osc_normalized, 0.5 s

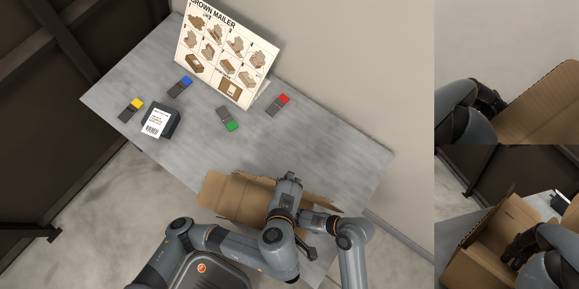R 527 -100 851, -1 5 -100, -17 98 5, 53, tips 17 13 124, 27 81 125, 6 82 125, -16 81 121. L 550 32 1080, 27 5 -96, -95 -13 -28, 40, tips 17 -18 123, 26 -75 124, 6 -75 124, -13 -41 67. Base. Camera 360 163 1827, 28 14 -95, 49 -87 1

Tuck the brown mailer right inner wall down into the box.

[0.003, -0.006, -0.046, -0.035, -0.009, 0.002, -0.01, -0.001, 0.024, 0.000, 0.000, 0.002, -0.007, 0.000, -0.006, -0.001, 0.002, -0.026, 0.000, 0.000, 0.000, 0.000, 0.000, 0.000, 0.000, 0.17, 0.000, 0.000, 0.000, 0.000, 0.000, 0.000, 0.000, 0.000, 0.000, 0.000, 0.000, 0.000, 0.000, 0.000, 0.000]
